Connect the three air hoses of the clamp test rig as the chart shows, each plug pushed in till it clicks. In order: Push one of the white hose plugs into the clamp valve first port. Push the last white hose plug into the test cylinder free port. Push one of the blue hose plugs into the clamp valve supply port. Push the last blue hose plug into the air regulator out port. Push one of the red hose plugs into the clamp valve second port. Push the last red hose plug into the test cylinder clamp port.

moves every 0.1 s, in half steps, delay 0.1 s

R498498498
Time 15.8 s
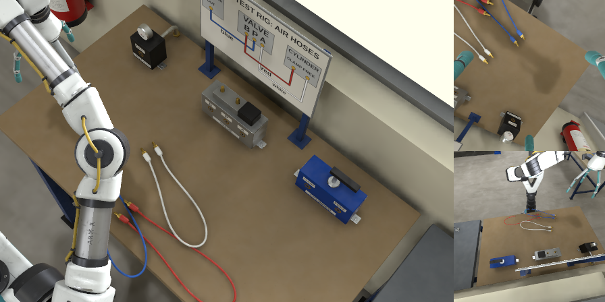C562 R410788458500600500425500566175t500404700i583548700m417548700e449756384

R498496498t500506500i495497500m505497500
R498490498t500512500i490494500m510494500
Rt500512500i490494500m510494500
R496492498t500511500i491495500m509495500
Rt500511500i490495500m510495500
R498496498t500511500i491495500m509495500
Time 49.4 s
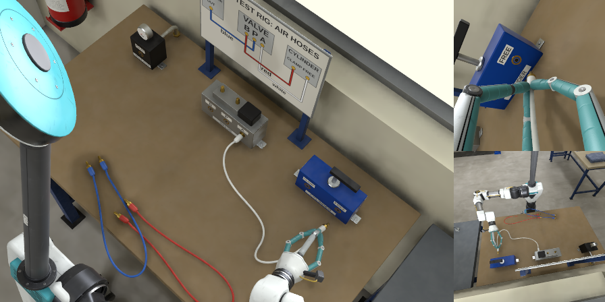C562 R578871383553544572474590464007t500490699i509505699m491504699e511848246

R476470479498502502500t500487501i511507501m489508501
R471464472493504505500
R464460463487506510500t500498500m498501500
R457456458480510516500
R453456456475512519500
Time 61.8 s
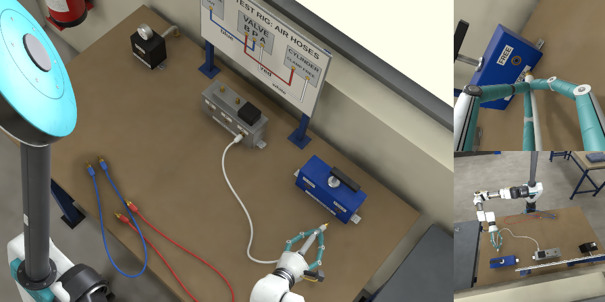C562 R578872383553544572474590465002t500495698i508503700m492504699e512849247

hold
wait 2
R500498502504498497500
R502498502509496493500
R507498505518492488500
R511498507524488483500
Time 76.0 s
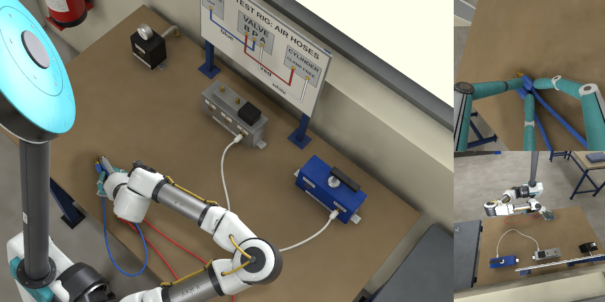C562 R427880434461566565534575443016t500484699i511507699m487507699e530811345

R496514501t500505500i496498500m503498500e504510502
R498514500t500505500i496497500m504499501
R498512500t500501500i499500500m504500501
R498512500m504501501
R498512502m506500500
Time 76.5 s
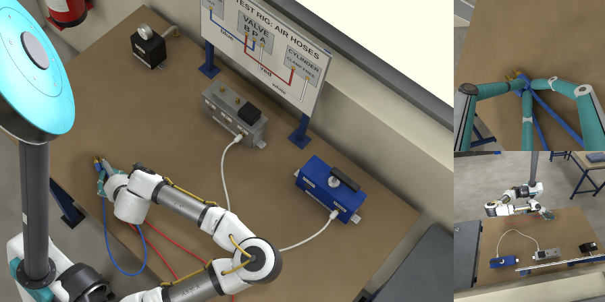C562 R427882434461565565533576444009t500485701i509503700m491501699e530813346

Rm506501500
Ri500502500m506501500
Rt500508497i494499498m506501498
Rt500512496i490497497m511499496
hold
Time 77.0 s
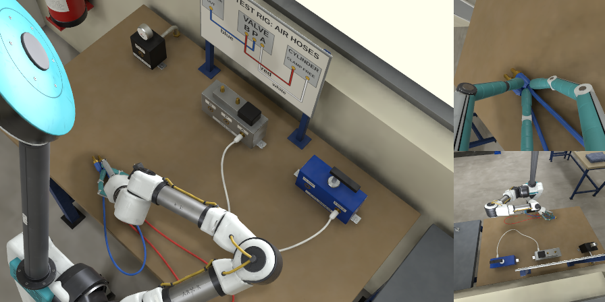C562 R427883434461565565533576444008t500485700i508502699m493499699e530813346

Rm510499497
hold
hold
R498504502
R498498502
R498484504
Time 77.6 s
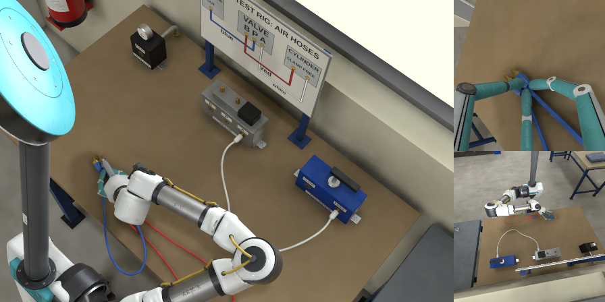C562 R427882434461565565533576444007t500485700i507502699m493500699e530813346

R498468502
R506448503500506500500e499476472
R516434502502512500500e501468460
R538430505506526503500i491496496e500464448
R558436507508540503500e498464447
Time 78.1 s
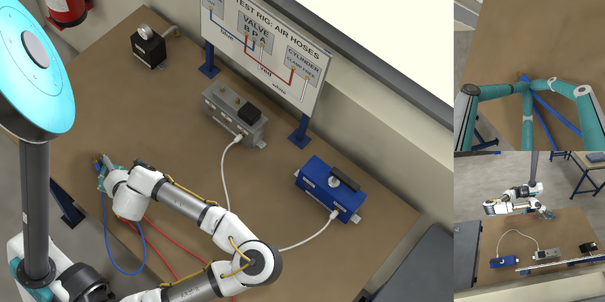C562 R430873435465565568530576442002t500493698i507503699m493501699e529807341

R579442512510552503500e496466449
R589446513512560503500i492496497e493466457
R595450516512564501500i491496497m510497497e492468471
R597454518514566500500e486464486
R596462520514566500500e477464503
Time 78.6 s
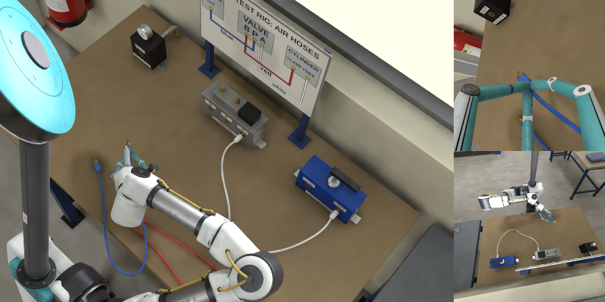C562 R448863438490559580507580441002t500493698i507503699m493501699e528801334

R596476522512566497500e473464523
R596494522512566497500e471472543
R596508522513566496500m510497496e471482559
R594520524513566494500t500497501i498500499m503502499e469488575
R596526524513566494500t500501500i493497498m508499498e466496582
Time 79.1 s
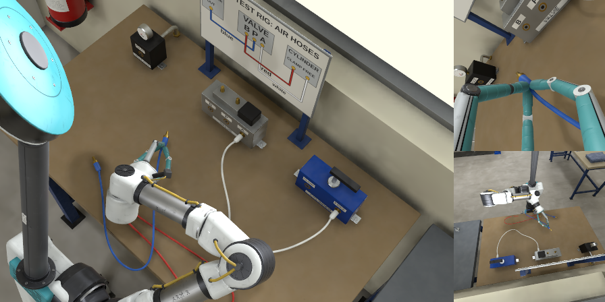C562 R471860442529552581482585451002t500493698i507503699m493501699e523794339

R592528525511562491500t500504499i490495496m511497496
R587530529509556491500t500505498i488494495m512496495
R576534534507544493500t500504499i490495496m511497496
R564536538505530495500
R550536538502518496500t500501500i493497498m507499498e502530532
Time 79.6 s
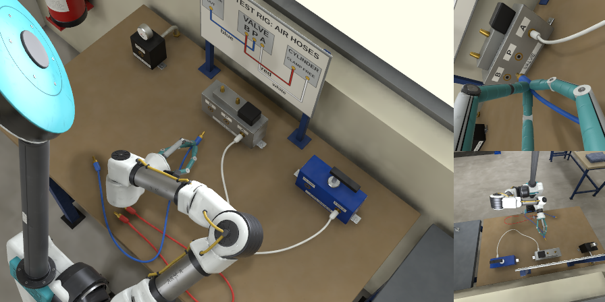C562 R493867448561545566469590468001t500494698i507503699m493501699e517797357

R540534537i494498498e508526517
R528528532
R519518523t500497501i499501500m506500500
R510510513
Rm507499499
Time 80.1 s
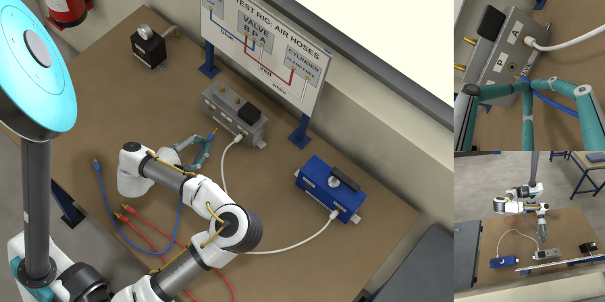C562 R499872454564544563469590469004t500492699i510504700m493502700e517800360

Ri496499499m504499499
Rt500504499i491496497m508496497
Rt500508497i485493494m513493494
Rt500506498i487494495m512494495
Rm512495495
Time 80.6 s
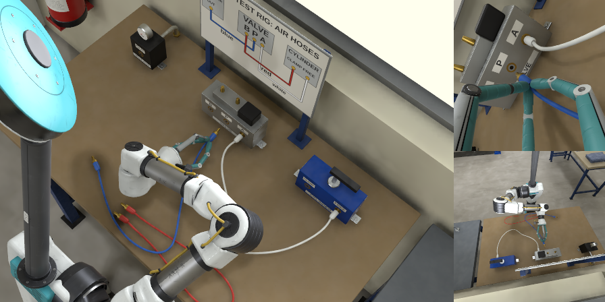C562 R500873454564544563469590469001t500493698i509503700m495501700e517801360

Rt500503499i490497496m510496496
Rt500498501i498501499m502501499
Rt500502501
hold
R496496500t500495500i500502499m495505499
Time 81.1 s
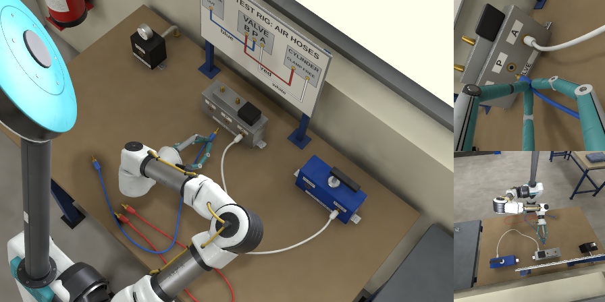C562 R500873454564544563469590469004t500493699i510505700m494502700e517801360

R494494497t500488500i506505499m489508499
R491488493t500484500i512507498m483511498
R487482488t500490500i510505500m489506500
R482476482i504502500m497502500
R477470475496498503500i500500501
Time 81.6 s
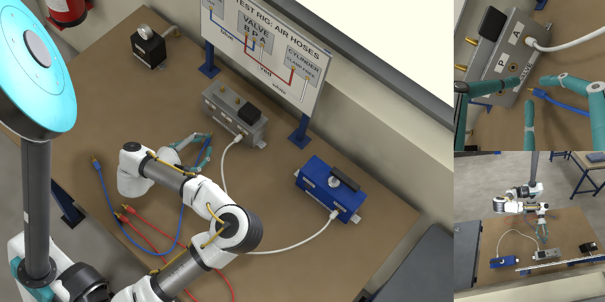C562 R499871453564544563469590469035t500477699i521512699m478513699e517800360

R470464468491498507500
R463458459484496514500
R459458455479494520500e510478449
R457458452477494521500e513480447
R461460457479494522500e514486449
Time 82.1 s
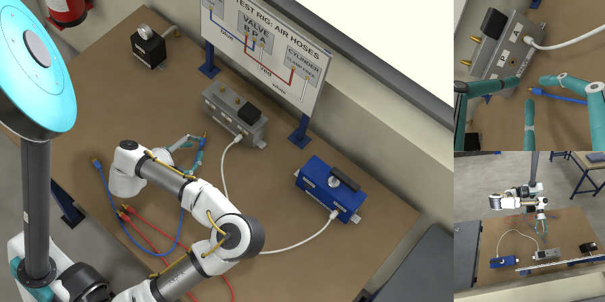C562 R492864445558554561463584461034t500477699i520512700m480512699e518796354

R466468466484494516500e511490461
R477478477488496513500e512498471
R486488486
R493494495
hold
